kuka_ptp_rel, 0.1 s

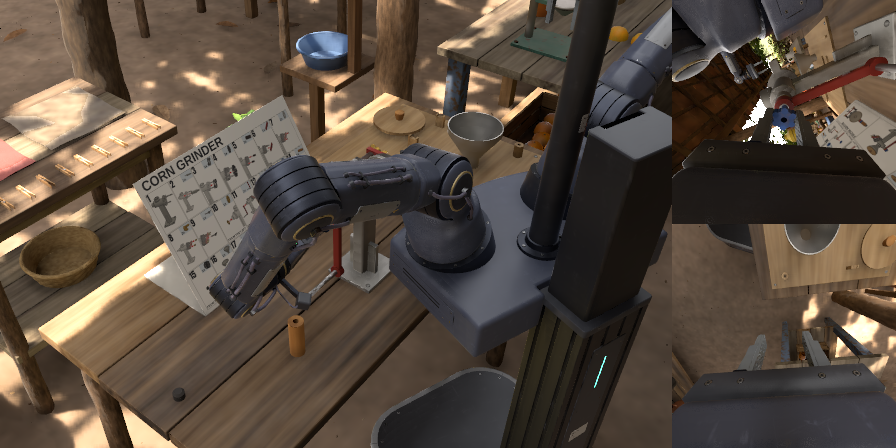R joints 78 40 94 85 120 -100 -100, 409 -441 1151, 0 0 -100, 94 33 0, 52. L joints 110 47 39 110 16 89 90, 198 338 1015, 35 -94 -1, 47 18 -87, 30. Torso joints 597. Base. Camera -682 829 1856, 66 -39 -64, -52 -86 -1

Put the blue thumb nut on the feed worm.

L: GRIP(0.1)
